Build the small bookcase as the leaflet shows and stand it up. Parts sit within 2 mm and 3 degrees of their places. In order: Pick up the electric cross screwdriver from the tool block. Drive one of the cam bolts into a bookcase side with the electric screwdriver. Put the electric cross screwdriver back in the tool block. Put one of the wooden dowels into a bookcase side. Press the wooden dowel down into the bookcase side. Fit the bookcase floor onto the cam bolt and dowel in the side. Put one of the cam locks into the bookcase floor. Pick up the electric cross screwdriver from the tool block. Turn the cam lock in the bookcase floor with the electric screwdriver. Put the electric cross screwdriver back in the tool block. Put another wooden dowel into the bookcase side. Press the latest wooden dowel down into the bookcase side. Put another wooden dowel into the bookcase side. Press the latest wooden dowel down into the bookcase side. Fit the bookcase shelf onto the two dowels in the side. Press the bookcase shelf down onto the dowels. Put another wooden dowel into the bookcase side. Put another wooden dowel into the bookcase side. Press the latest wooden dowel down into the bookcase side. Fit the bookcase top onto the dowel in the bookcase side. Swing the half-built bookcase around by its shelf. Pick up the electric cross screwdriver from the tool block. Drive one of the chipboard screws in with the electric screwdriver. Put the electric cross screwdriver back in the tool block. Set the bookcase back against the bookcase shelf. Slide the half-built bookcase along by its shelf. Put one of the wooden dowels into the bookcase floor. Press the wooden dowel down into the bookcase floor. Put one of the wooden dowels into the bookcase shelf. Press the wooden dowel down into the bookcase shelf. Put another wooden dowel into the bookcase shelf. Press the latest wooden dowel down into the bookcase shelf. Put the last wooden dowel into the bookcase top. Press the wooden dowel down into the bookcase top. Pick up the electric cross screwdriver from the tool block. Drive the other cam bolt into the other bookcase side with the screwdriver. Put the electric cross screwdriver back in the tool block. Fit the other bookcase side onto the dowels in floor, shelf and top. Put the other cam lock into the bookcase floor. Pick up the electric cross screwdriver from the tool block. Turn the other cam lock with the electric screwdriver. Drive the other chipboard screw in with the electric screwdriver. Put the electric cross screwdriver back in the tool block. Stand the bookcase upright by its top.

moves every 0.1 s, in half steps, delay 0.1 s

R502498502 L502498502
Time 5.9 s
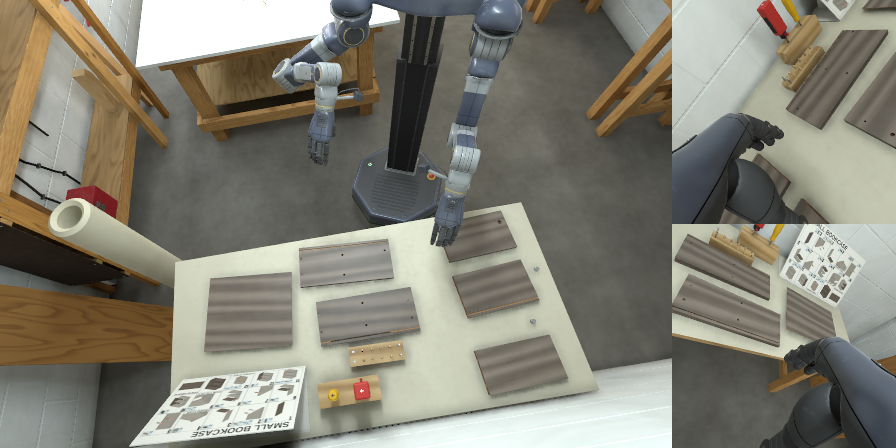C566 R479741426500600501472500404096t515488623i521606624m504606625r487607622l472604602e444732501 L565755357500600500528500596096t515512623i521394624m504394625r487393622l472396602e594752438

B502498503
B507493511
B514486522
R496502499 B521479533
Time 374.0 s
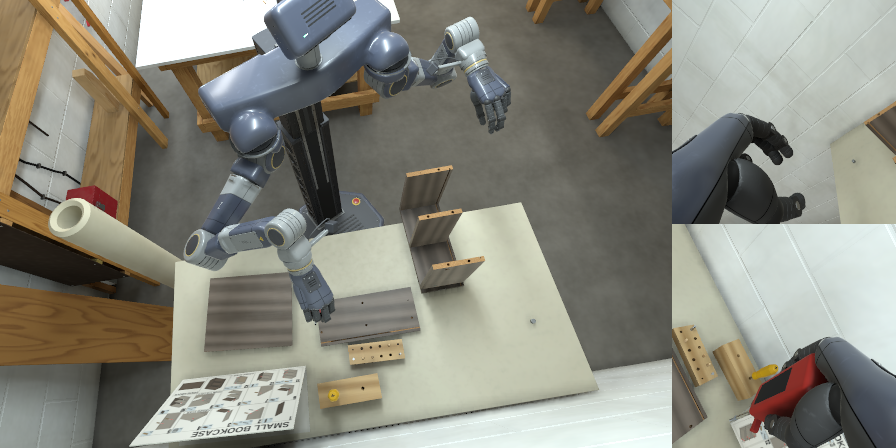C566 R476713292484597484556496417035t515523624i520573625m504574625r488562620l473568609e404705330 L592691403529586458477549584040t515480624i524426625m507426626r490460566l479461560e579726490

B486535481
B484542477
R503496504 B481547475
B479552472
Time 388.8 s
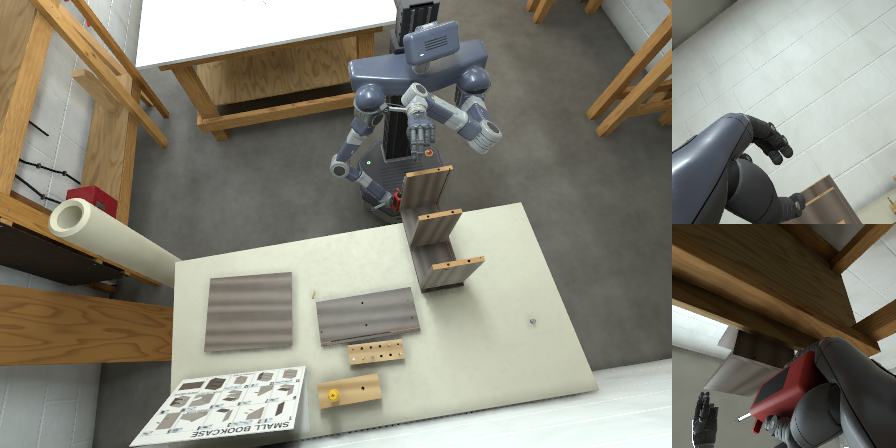C566 R547844426500400500547500411035t514523624i519573625m504573625r488561619l473568609e482850477 L548727402499547412501588547040t515480624i524426625m507426626r490460566l479461560e616763444

R500538502e498540500 L501540504e502542500
R500538500e498540500 L501540504e502542500
R500536500e498540500 L502538502e502542500
R500532502r500500501e496538499 L502534502e500540500
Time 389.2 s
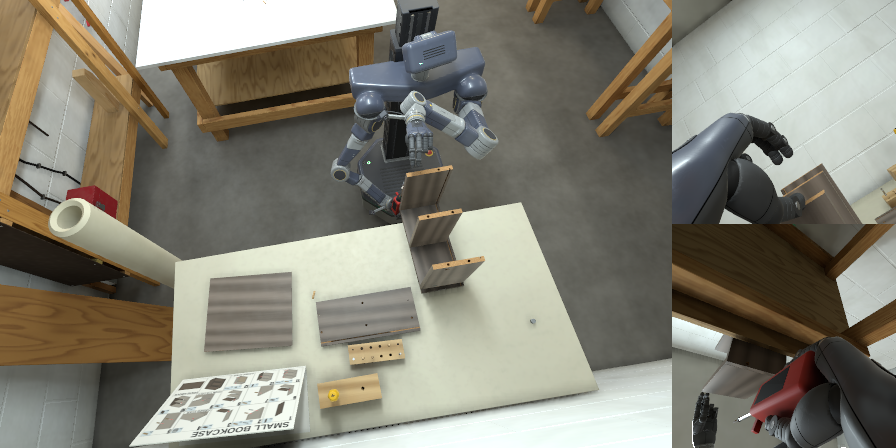C566 R547853426500400500547500411035t514523624i519573625m504573625r488561619l473568609e482859477 L548736402499547412501588547040t515480624i524426625m507426626r490460566l479461560e616772444

R500524502e492534499 L502526502e498534502
R502514502r500501501e496524499 L501516504e500522502
R502506502r500504501 Le500510500
hold
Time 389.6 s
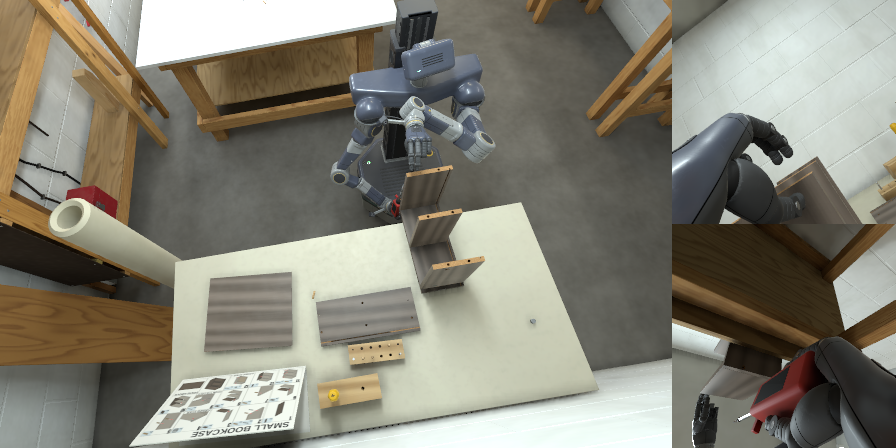C566 R547857426500400500546500411035t514523624i519573625m504573625r488561620l473568609e481864477 L548740403499547412501588547040t515480624i524426625m507426626r490460566l479461560e616777445

L502502502
Rr500499499
hold
Rr501497499
R506506483502498500500 L499510504
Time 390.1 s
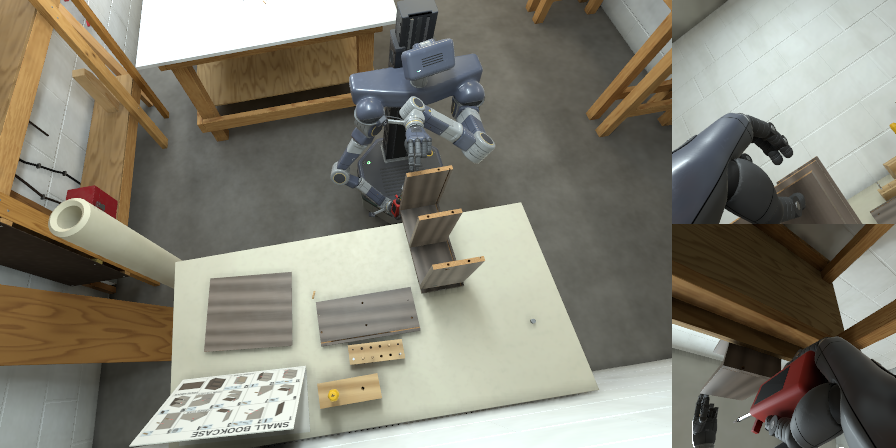C566 R547857426500400500547500411035t514523624i519573625m504573625r487562620l473568609e482864477 L548740402499547412501588547040t515480624i524426625m507426626r490460566l479461560e616777444

R513520458504498497500 L497528506
R518530439503498496500r500499500 L497526506
R519532429503498496500
R516520437504498497500r500501500 L501500504
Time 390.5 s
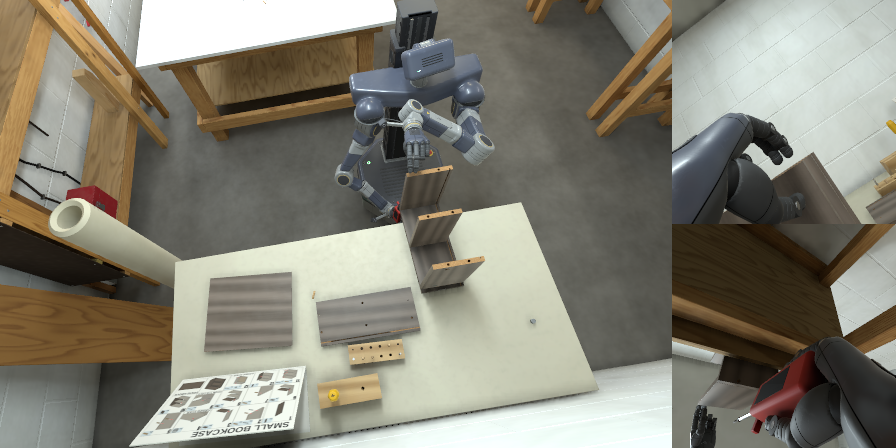C566 R550862415497400498548500412035t514523624i519573625m504573625r488561620l473568609e492867472 L547745403499547412501588547040t515480624i524426625m507426626r490460566l479461560e616779444

R512504452
R507488463502500500500
R506480467r500498499
R506476469
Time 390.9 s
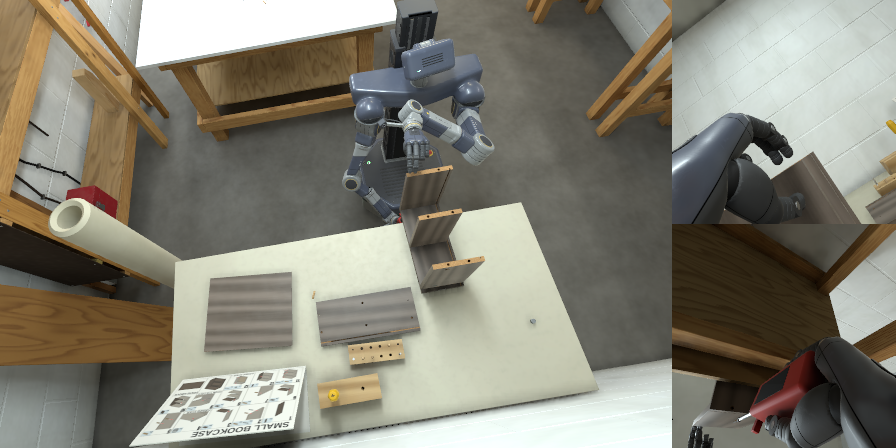C566 R552863405496400497548501412035t514523624i519573625m504573625r488562620l473568609e496866467 L547745403499547412501588547040t515480624i524426625m507426626r490460566l479461560e616779444

R506476469
R505482479
hold
hold
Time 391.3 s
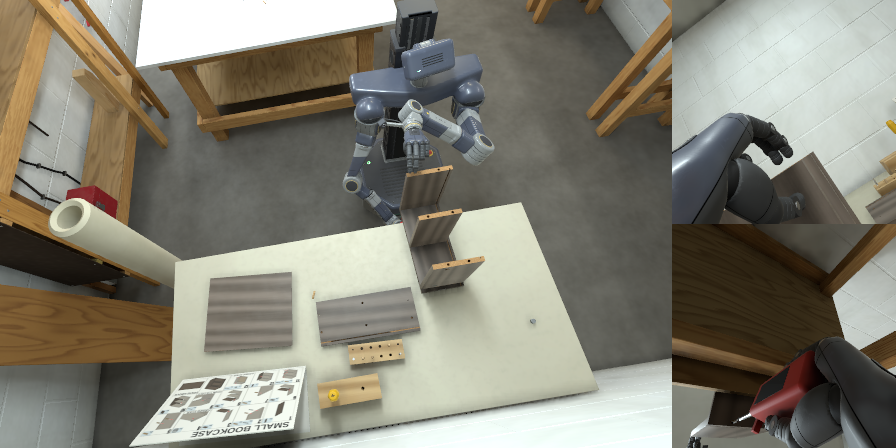C566 R553859399496400496548501412035t514523624i519573625m504573625r487561619l473568609e496864464 L547745403499547412501588547040t515480624i524426625m507426626r490460566l479461560e616779444

R500496502
hold
R502494500 L502502502
R504486499 L504508499500502502500
R504480499 L506512497
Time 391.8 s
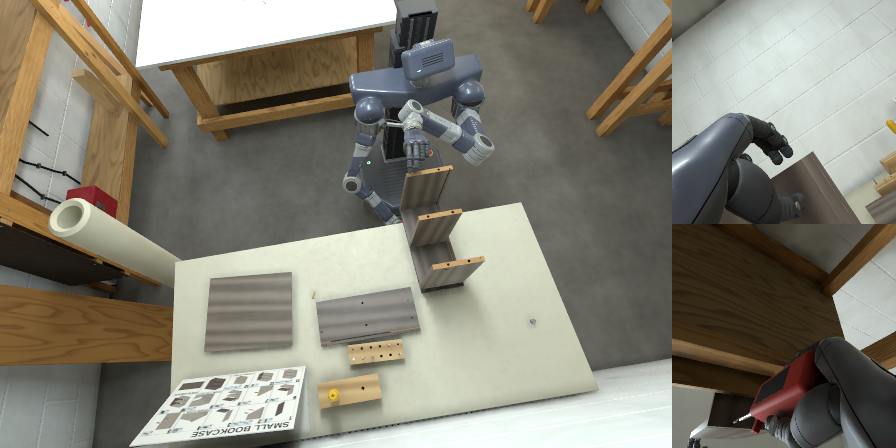C566 R553858399496400496548502412035t514523624i519573625m504573625r487561619l473568609e496864464 L547746403498547412501588547040t515480624i524426625m507426626r490460566l479461560e616780443

R502484500 L504510499
R502488502 L502508502498500500500
R500490502 L500506502
R500490502 L500506502
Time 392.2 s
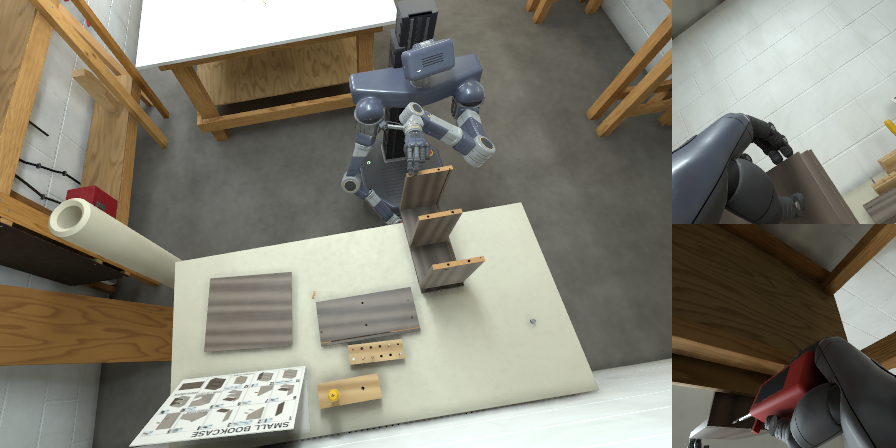C566 R553856399496400496548502412035t514523624i519573625m504573625r487561619l473568609e494864464 L548747402498546411500589546041t515480624i524425625m507425626r490460566l479461560e617782443

R500492500 L500506502i500501500
R500492500 L502506502i500502500
L502506500m499503499
R500494502 Li500504500
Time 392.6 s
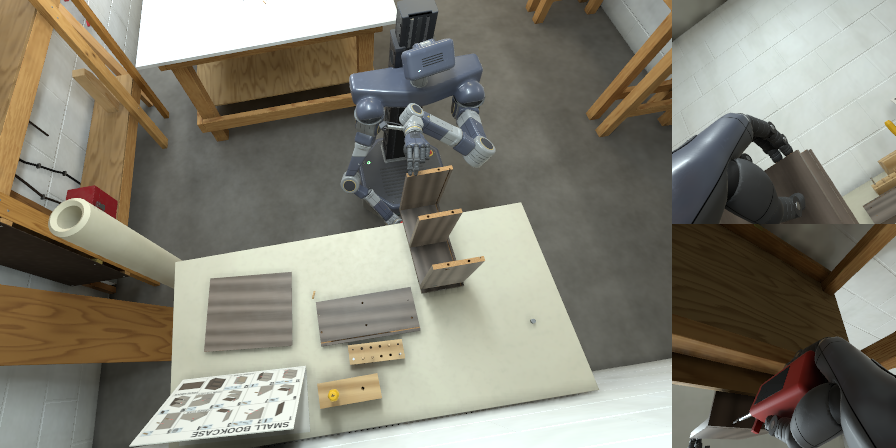C566 R553855399496400496548502412035t514523624i519573625m504573625r487561619l473568609e494863464 L548748403498546411500589546043t515480624i524423626m507423626r490460566l479461560e618782443

Lm499505499
Li500505500m500505499
Lm500506499
Li499506499
Lm500506499
R502496500 Li499506499m500507499
R502496498 Li499506499
Li500507499m500507499
